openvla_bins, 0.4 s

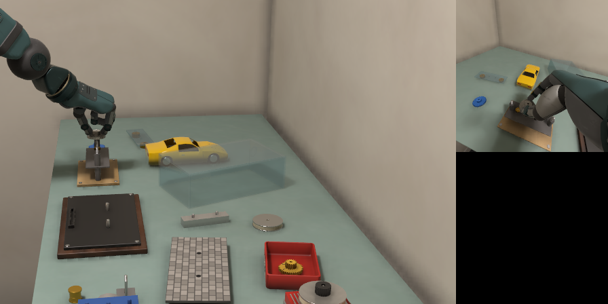R -273 -47 1399, -12 65 75, 99 -1 17, 7, tips 15 32 125, 15 63 125, 7 45 63. Base. Camera 512, 3 -95 -32

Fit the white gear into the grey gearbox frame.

128 130 129 128 129 128 0 128 126 129 127 130 129 127 127 130 128 128 128
